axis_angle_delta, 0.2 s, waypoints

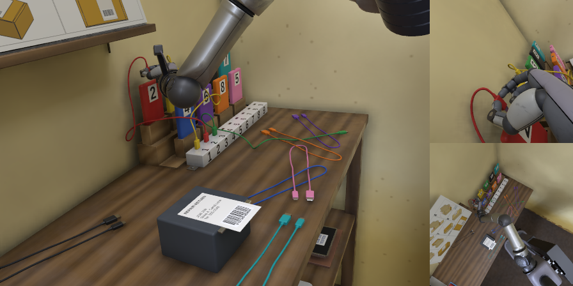R 107 -772 233, 32 -95 0, -95 -32 2, 2, tips 15 29 90, 15 49 92, 5 38 53, -9 36 47. Base. Camera 599 66 419, -59 -71 -38, -75 66 -8

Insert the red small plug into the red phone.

position: 0.1 0.1 -0.4; rotation: -0.39 0.60 -0.70 1.7; gripper: 0.0; thumb: 0.2 1.3 -0.7; index: 0.3 -1.3 -0.7; middle: 0.0 0.0 0.0; ring: 0.1 0.1 0.1
base: 0.0 0.0 0.0
